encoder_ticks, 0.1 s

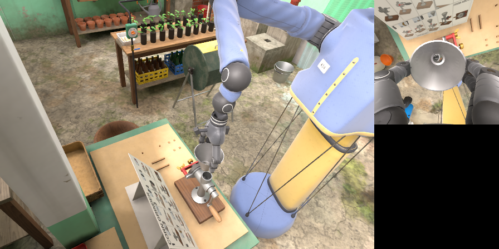R joints 106 6 -107 93 -69 11 -87, 751 176 1212, 7 9 -99, -9 -99 -10, 99, tips 0 -64 177, 15 58 178, -15 58 178. Torso joints 918. Base. Camera 1043 679 1964, -24 -65 -72, -96 25 9
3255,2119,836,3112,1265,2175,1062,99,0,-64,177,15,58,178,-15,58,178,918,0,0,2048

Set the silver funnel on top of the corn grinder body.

3264,2072,810,3063,1257,2230,915,84,0,-53,177,15,50,178,-15,48,178,918,0,0,2048
